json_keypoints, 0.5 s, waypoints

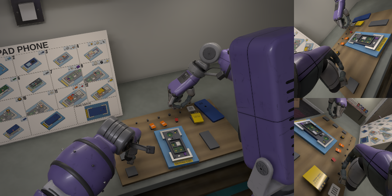R 616 -56 30, 0 0 -100, 7 100 0, 0, tips 17 37 106, 19 54 108, 6 43 71, -10 40 63. L 465 183 44, 0 0 -100, -83 55 0, 0, tips 18 -37 106, 19 -58 108, 7 -44 74, -10 -40 66. Base. Camera -103 397 761, 71 -32 -63, -41 -91 0
{"right": {"points": [615.9, -56.0, 150.4, 614.8, -66.4, 30.4, 616.2, -46.4, 30.4], "thumb": [17.3, 36.7, 106.0], "index": [18.8, 53.5, 108.1], "middle": [6.3, 43.3, 70.8], "ring": [-9.9, 40.3, 62.6]}, "left": {"points": [465.2, 182.1, 164.5, 457.0, 188.1, 44.5, 473.6, 177.0, 44.5], "thumb": [17.7, -36.9, 106.3], "index": [19.0, -57.6, 107.8], "middle": [6.7, -43.5, 74.0], "ring": [-9.9, -40.2, 65.8]}, "base": [0.0, 0.0, 0.000]}

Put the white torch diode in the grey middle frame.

{"right": {"points": [555.7, -10.6, 163.9, 554.2, -21.2, 44.0, 557.0, -1.4, 43.9], "thumb": [17.4, 38.6, 105.1], "index": [18.8, 51.7, 107.1], "middle": [6.1, 43.2, 70.7]}, "left": {"points": [465.1, 182.2, 164.4, 456.8, 188.3, 44.5, 473.6, 177.1, 44.4], "thumb": [17.6, -37.0, 106.3], "middle": [6.6, -43.6, 73.3], "ring": [-9.9, -40.2, 65.9]}, "base": [-0.1, -0.1, 0.000]}
